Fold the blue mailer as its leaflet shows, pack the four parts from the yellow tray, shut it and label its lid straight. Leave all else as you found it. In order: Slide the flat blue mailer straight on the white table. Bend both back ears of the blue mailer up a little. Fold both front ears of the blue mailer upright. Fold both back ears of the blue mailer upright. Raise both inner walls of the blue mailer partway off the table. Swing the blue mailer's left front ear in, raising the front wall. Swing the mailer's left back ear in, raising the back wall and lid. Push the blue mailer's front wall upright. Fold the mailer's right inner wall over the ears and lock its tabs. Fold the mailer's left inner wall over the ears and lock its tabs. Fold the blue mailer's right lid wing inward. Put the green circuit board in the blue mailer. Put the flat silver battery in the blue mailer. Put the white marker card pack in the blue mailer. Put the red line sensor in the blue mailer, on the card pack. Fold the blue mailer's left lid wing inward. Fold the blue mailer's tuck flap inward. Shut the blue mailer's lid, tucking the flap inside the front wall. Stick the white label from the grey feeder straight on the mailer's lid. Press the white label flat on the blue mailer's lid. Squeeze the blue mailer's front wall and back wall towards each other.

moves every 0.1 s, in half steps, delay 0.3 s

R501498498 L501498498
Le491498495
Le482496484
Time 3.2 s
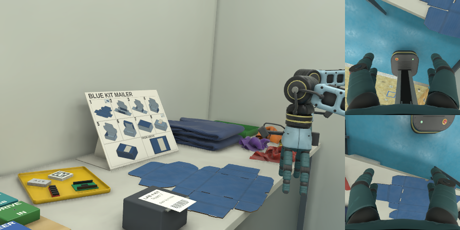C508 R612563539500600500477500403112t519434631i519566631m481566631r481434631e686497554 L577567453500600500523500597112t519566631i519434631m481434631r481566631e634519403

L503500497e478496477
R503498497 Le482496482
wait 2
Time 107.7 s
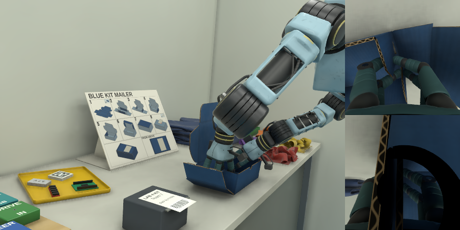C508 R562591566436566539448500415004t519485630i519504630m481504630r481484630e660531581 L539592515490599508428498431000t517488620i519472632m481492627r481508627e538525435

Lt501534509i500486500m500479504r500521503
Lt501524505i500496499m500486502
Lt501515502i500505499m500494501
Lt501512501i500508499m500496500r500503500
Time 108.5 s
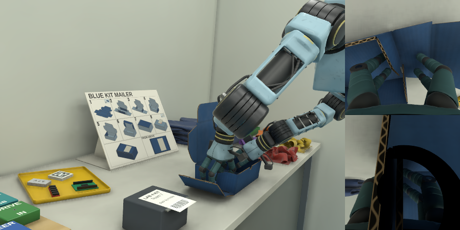C508 R562591566436566539448500415004t519485630i519504630m481504630r481484630e660532581 L539591515490599508428498431058t519537631i519463631m481466631r481534631e538525435

L501466498t500500501
L503426497t500498500
L500392494502500499500t500496500
L497376489505498497500t500496500r500500501
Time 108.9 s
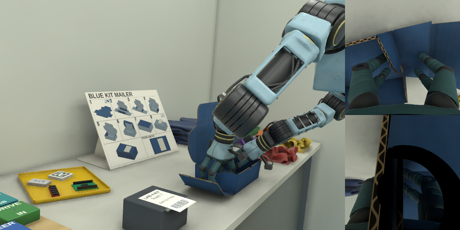C508 R562591566436566539448500415004t519485630i519504630m481504630r481484630e660532581 L539591515490599508427498431059t519540631i519465631m481465631r481535630e538524435

L486390477511494491500
L472418462519490485500
L461448450528486477500
L454470444533484474500
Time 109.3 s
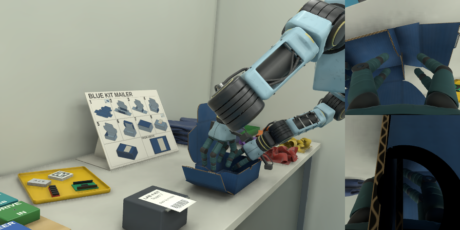C508 R562591566436566539448500415004t519485630i519504630m481504630r481484630e660532581 L539573513490599510428500431055t519536631i519465631m481465631r481535631e535520433

L453480442537484476500
L451488441537486476500
L447500442539490476500
L439518440541494477500
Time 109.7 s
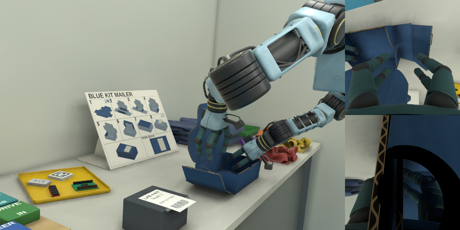C508 R562591566436566539448501415004t519485630i519504630m481504630r481484630e660532581 L533564505501597526435520427054t519535631i519465631m481465631r481535631e533508418

L429540439542498479500
L419562436543500484500
L427584451536502490500
L454600478529502494500
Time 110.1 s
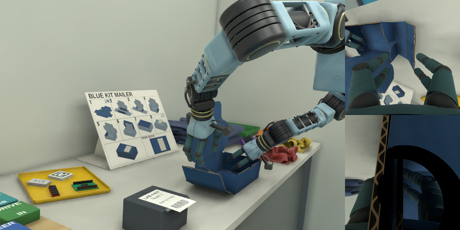C508 R562591566436566539448500415004t519485630i519504630m481504630r481484630e660532581 L524565496513587547443545431054t519535631i519465631m481465631r481535631e533484405

L487592500518502497500
L503558509
hold
L503504503
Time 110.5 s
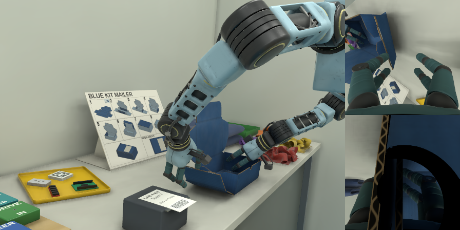C508 R562591566436566539448501415004t519485630i519504630m481504630r481484630e660531581 L513579489520575563446562443054t519535631i519465631m481465631r481535631e535487404

hold
L502500501500500500500
hold
hold
hold
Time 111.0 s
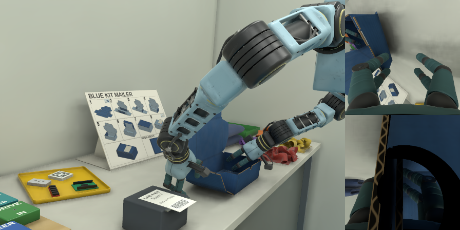C508 R562591566436566539448501415004t519485630i519504630m481504630r481484630e660531581 L514584490520573565446564445054t519535631i519465631m481465631r481535631e536495405

L514502521508502494500
L530504540517504491500
L539502558525506487500
L542498561526508485500
L540494562526508483500e511554524
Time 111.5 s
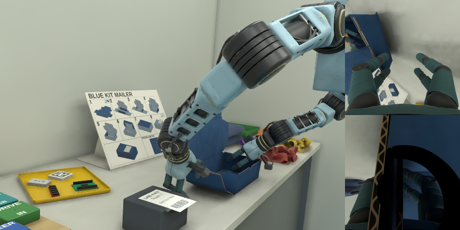C508 R562591566436566539448501415004t519485630i519504630m481504630r481484630e660531581 L514584491521573566447565445054t519535631i519465631m481465631r481535631e537496406

L540492562526508483500
L539490564526508483500
L540492560523506486500
L533490550510502495500
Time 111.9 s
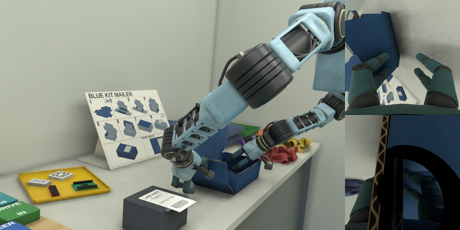C508 R562591566436566539448501415004t519485630i519504630m481504630r481484630e660532581 L521584500530560574451576458054t519535631i519465631m481465631r481535631e539506409

L523490534494498505500
L518488524482496511500
L514488521479494514500
L514490521479494514500
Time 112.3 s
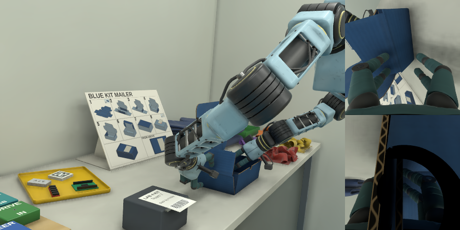C508 R562591566436566539448501415004t519485630i519504630m481504630r481484630e660532581 L527582511537547580456585470054t519535631i519465631m481465631r481535631e541514413

L516492522478492516500i500499500
L516494524478492516500
L518494524478492518500
L522496530475492520500
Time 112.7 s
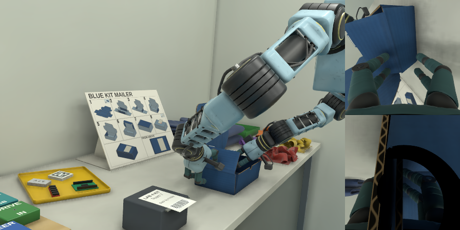C508 R562591566436566539448501415004t519485630i519504630m481504630r481484630e660532581 L530581514531558575451578460054t519535631i519465631m481465631r481535631e538509413

L525500535472492523500
L523504534473490525500e490520533
L518508531479488527500
L513510521487490528500
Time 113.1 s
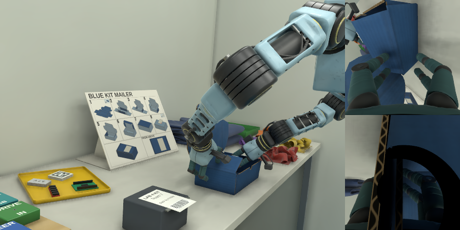C508 R562591566436566539448501415004t519485630i519504630m481504630r481484630e660532581 L533580518522570568446567448054t519535631i519465631m481465631r481535631e534506415

L507510512494492525500
L503508505499496518500
hold
Li500501501
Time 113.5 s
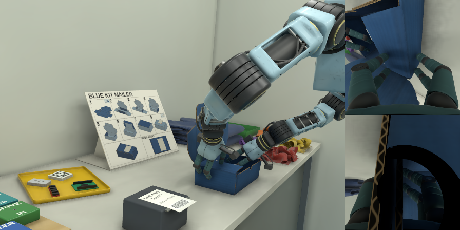C508 R562591566436566539448500415004t519485630i519504630m481504630r481484630e660531581 L536581523507580559441551438055t519535631i519464631m481465631r481535631e533510419

hold
hold
Li500502500
L504504501498498506500t500495500i500500499m500505501r500495500
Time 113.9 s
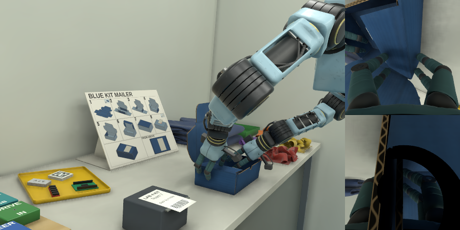C508 R562591566436566539448500415004t519485630i519504630m481504630r481484630e660532581 L536582524500581559438546437055t519535631i519464631m481465631r481535631e534512419

L506508502497494518500
L505514504494490525500t500495500m500505500r500495500
L505516504495488532500t500501500m500505500r500500499
L505518504495486532500t500501500m500505500
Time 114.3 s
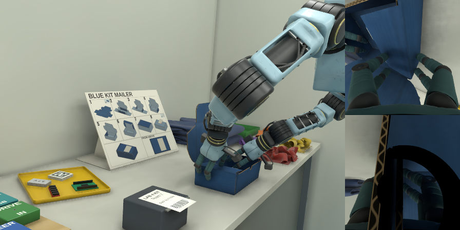C508 R562591566436566539448500415004t519485630i519504630m481504630r481484630e660531581 L536582524499581559438546436054t519534631i519464631m481466631r481534631e535512419

L504518501495486532500m500505500
L501518498497486530500m500506500
L501518498499488531500m500506500
L499516496500488529500i500501501m500506500
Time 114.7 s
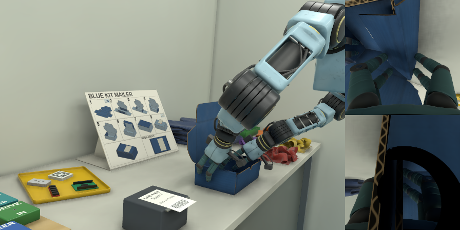C508 R562591566436566539448501415004t519485630i519504630m481504630r481484630e660531581 L536585524483581556435534432053t519532631i519463630m481472631r481532631e539518420

L499514496498488527500i500501501m500506500
L500514494497488524500i500501501m500506500
L497512495499490523500i500500501m500506500
L497510495496486520500t500494499i500509499m500508497r500492499
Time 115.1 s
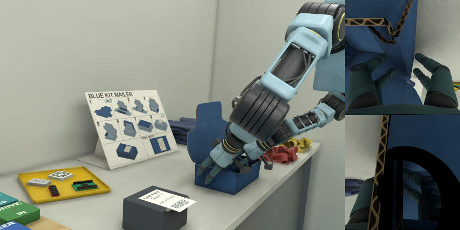C508 R562591566436566539448500415004t519485630i519504630m481504630r481484630e660532581 L536587523465577553436522427054t519532631i519462631m481479631r481532631e545524421

L496508493491478516500t500482495i500528494m500525488r500474493
L496508493488476511500t500472490i500543485m500538476r500460483
L496504493t500475489i500539482m500538473r500463481
L499502496494492505500t500484493i500522489m500532477r500471484
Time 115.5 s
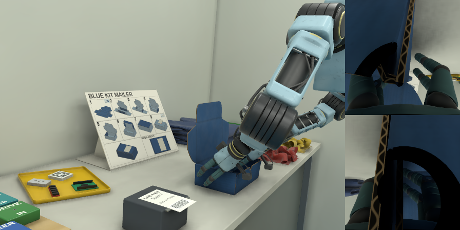C508 R562591566436566539448500415004t519485630i519504630m481504630r481484630e660532581 L535589522452572550438513422052t519531631i519463631m481482632r481531630e550528423

L501500498i500506498m500528479
Li500505499
Li500506498
Li500507497
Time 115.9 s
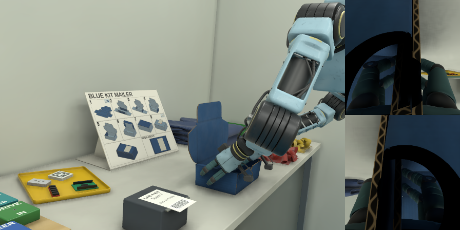C508 R562591566436566539448500414004t519485630i519504630m481504630r481484630e660531581 L534590521444572541446506416004t519515626i519494623m481494627r481513627e553531426

hold
L500500500500500500500t500492497i500500501m500522486r500481491
L500502500495500503500t500496499i500495503m500518490r500486494
L498506499t500498500i500492504m500515492r500489496
L500510500t500499500i500492503m500513493r500491496
L498512499t500501500i500498500m500511494r500493497
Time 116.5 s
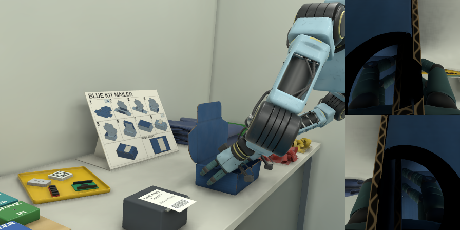C508 R562591566436566539448500414004t519485630i519504630m481504630r481484630e660531581 L534590521443572540446505416005t519514626i519493624m481494627r481513627e553531426

L498516499498498499500t500502501i500499500m500510495r500494498
L498516499i500499500m500509496r500494498
L498516499t500501501i500498501m500508497r500495499
Li500497500m500508496r500496499
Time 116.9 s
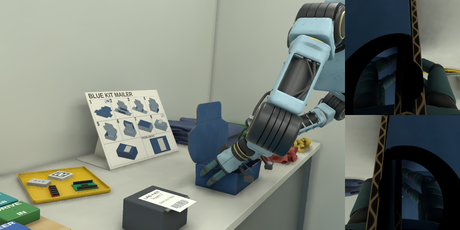C508 R562591566436566539448500414004t519485630i519504630m481504630r481484630e660531581 L534590521442571539446502416013t519515627i519486628m481494627r481514627e554532427

Lt500501500i500498500r500497499
Li500498500m500508496
hold
Lm500507497
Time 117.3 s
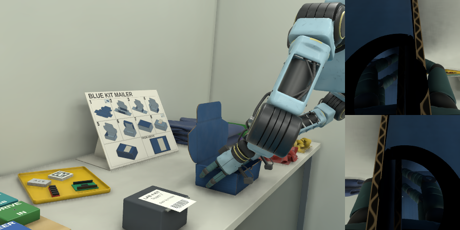C508 R562591566436566539448500414004t519485630i519504630m481504630r481484630e660531581 L534592521442572538446501416016t519517628i519485628m481494627r481515627e554532427

hold
R500500500500500500500 L500500500500500500500
hold
Lt500495499i500507498m500512496r500490497
Lt500492499m500515495r500488497
Lm500515495
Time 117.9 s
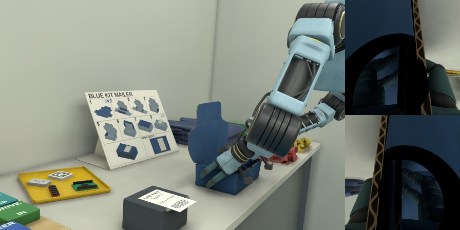C508 R562591566436567539448500414004t519485630i519505630m481504630r481484630e660531581 L534592521442572538446502416018t519518628i519483628m481494627r481515628e554532427

Rt500509496i500486492m500486492r500515494 Lt500497499i500501500m500510496r500493498
R500498500t500502499i500497498m500497498r500504499 L500498500t500500499i500497501m500502498r500499499
R500494500t500498500i500502500m500501500r500498500 L500496500t500502499i500496501m500499499r500501499
R500492500t500497500i500503500m500503500r500496500 L500492500r500501499
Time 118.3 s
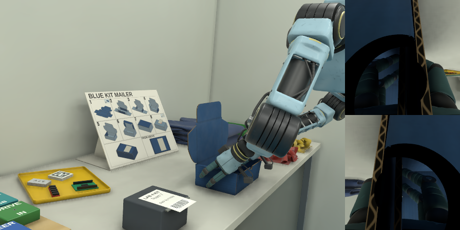C508 R562591566436567539448500414004t519485630i519504630m481504630r481484630e660531581 L534592521442572538446501416010t519515629i519489626m481494628r481515628e554532427

R501490498t500494500i500509500m500509500r500493500 L500490500
R502488499t500484500i500524500m500526500r500484500 L502488499m500501499
R506478500496500499500t500489501i500521501m500522501r500489501 L502490499
R515448500486502490500r500495501
